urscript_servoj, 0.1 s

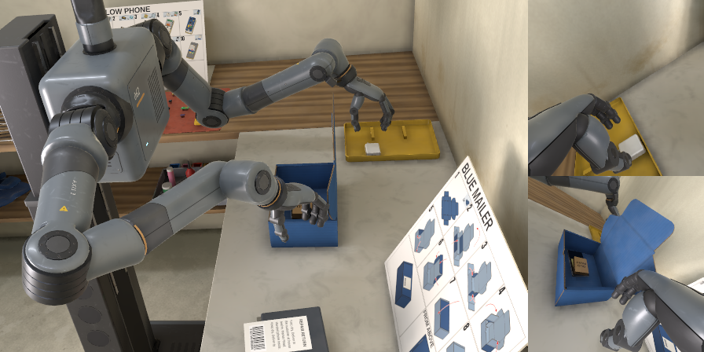R joints 8 82 -29 143 57 -43 18, 436 -157 918, 6 7 -100, 68 73 9, 55, tips 16 11 123, 27 82 125, 6 83 124, -16 83 121. L joints 16 26 -3 106 25 -80 20, 613 290 896, 2 -13 -99, -100 -4 -1, 52, tips 17 -12 124, 27 -81 125, 6 -81 124, -16 -82 121. Torso joints 642. Base. Camera 526 -1117 1686, -13 82 -55, 99 9 -10
servoj([0.1390, 1.4273, -0.4987, 2.5039, 0.9863, -0.7581, 0.3095]) # right
rq_move(109) # right
set_thumb([0.016, 0.011, 0.123]) # right
set_index([0.027, 0.082, 0.125]) # right
set_middle([0.006, 0.083, 0.124]) # right
set_ring([-0.016, 0.083, 0.121]) # right
servoj([0.2852, 0.4465, -0.0568, 1.8431, 0.4317, -1.3926, 0.3422]) # left
rq_move(116) # left
set_thumb([0.017, -0.012, 0.124]) # left
set_index([0.027, -0.081, 0.125]) # left
set_middle([0.006, -0.081, 0.124]) # left
set_ring([-0.016, -0.082, 0.121]) # left
set_torso([0.642])
set_base([0.000, 0.000, 0.0000])

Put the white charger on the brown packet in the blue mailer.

servoj([0.1404, 1.4265, -0.4995, 2.5035, 0.9864, -0.7592, 0.3096]) # right
rq_move(108) # right
set_index([0.027, 0.083, 0.125]) # right
servoj([0.2746, 0.4374, -0.0687, 1.8079, 0.4208, -1.3472, 0.3329]) # left
rq_move(119) # left
set_thumb([0.017, -0.013, 0.124]) # left
set_index([0.027, -0.080, 0.125]) # left
set_ring([-0.016, -0.081, 0.121]) # left
set_base([0.000, 0.000, -0.0003])
